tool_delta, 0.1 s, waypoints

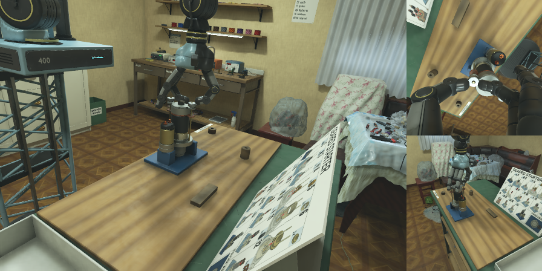R -16 204 751, 1 100 0, -100 1 3, 16, tips 0 -22 158, 30 95 176, 0 17 160, -30 97 176. Base. Camera 426, 4 38 92, 100 -10 0

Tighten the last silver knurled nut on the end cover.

R501500500500500499485t500501499i500501499m500498499r500500500 B500500500
